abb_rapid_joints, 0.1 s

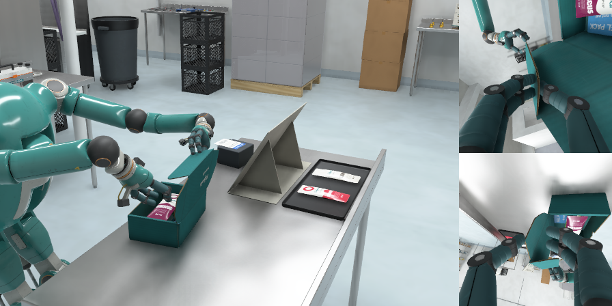R joints 92 69 -57 64 117 -70 -157, 667 -268 217, 33 57 -75, -94 24 -23, 30, tips 0 -24 145, 12 23 146, -12 23 147. L joints 78 36 -25 50 127 -67 -98, 678 51 222, 16 -98 -10, 35 15 -92, 0, tips 0 8 145, 12 -6 146, -12 -5 146. Torso joints 438. Base. Camera 1084 -1325 797, -20 91 -37, 98 22 1
T_ROB_R: MoveAbsJ [92.4,68.9,-57.3,64.2,117.5,-69.8,-156.7], vmax, fine, tool0;
T_ROB_R: g_MoveTo 30.2;
T_ROB_R: Set_thumb [0.0,-24.0,145.2];
T_ROB_R: Set_index [11.5,23.2,146.4];
T_ROB_R: Set_middle [-11.5,23.3,146.7];
T_ROB_L: MoveAbsJ [77.8,35.9,-25.3,50.3,127.4,-67.4,-97.5], vmax, fine, tool0;
T_ROB_L: g_MoveTo 0.0;
T_ROB_L: Set_thumb [0.0,8.3,145.0];
T_ROB_L: Set_index [11.5,-6.5,145.9];
T_ROB_L: Set_middle [-11.5,-5.3,145.8];
Set_torso [438.1];
Set_base [0.0,0.0,0.0];

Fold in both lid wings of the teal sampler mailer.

T_ROB_R: MoveAbsJ [92.4,68.8,-57.4,64.1,117.4,-69.9,-156.7], vmax, fine, tool0;
T_ROB_R: g_MoveTo 30.3;
T_ROB_R: Set_thumb [0.0,-24.1,145.0];
T_ROB_R: Set_index [11.5,22.6,146.1];
T_ROB_R: Set_middle [-11.5,23.4,146.7];
T_ROB_L: MoveAbsJ [76.5,36.2,-24.6,52.2,126.2,-66.4,-98.8], vmax, fine, tool0;
T_ROB_L: Set_thumb [0.0,-15.0,130.7];
T_ROB_L: Set_index [11.5,15.1,134.7];
T_ROB_L: Set_middle [-11.5,11.9,137.0];
Set_base [0.1,0.0,0.0];
